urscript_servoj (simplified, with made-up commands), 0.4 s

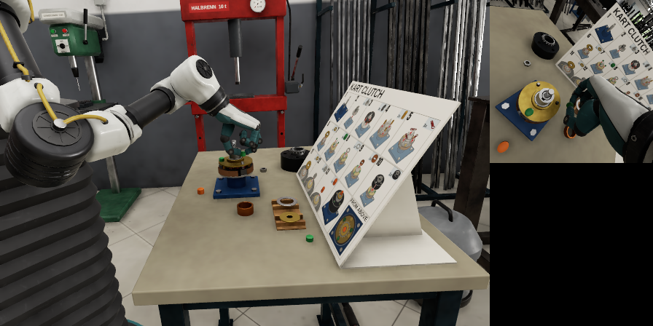R joints -12 41 122 11 -80 53, 383 -411 959, 0 0 -100, 84 -54 0, 2, tips 18 34 106, 19 57 109, 7 45 63, -10 43 56, -22 42 50. Torso joints 443. Base. Camera -140 -889 1185, 70 64 -32, 66 -75 -5
servoj([-0.2117, 0.7100, 2.1238, 0.1909, -1.3894, 0.9206])
rq_move(250)
set_thumb([0.018, 0.034, 0.106])
set_index([0.019, 0.057, 0.109])
set_middle([0.007, 0.045, 0.063])
set_ring([-0.010, 0.043, 0.056])
set_little([-0.022, 0.042, 0.050])
set_torso([0.443])
set_base([0.000, 0.000, 0.0000])

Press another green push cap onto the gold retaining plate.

servoj([-0.2160, 0.7459, 2.1017, 0.3385, -1.2371, 0.6812])
rq_move(255)
set_thumb([0.019, 0.050, 0.097])
set_index([0.022, 0.040, 0.097])
set_little([-0.021, 0.042, 0.051])
set_base([0.000, 0.000, 0.0003])
